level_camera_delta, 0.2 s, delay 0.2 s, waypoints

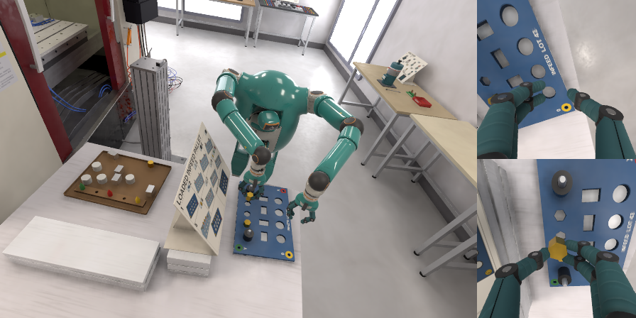R 178 828 691, 0 100 1, 100 0 -7, 18, tips 0 -17 144, 12 20 146, -12 16 146. L 385 839 603, -1 100 1, 87 1 -50, 33, tips 0 25 145, 12 -25 147, -12 -25 147. Base. Camera 969, 10 67 74, 99 -15 0

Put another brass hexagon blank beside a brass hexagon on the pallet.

R510574487499500500486t500512495i500486495m500495498 L500500500500500502499t500499500i500500500m500500500 B500501500
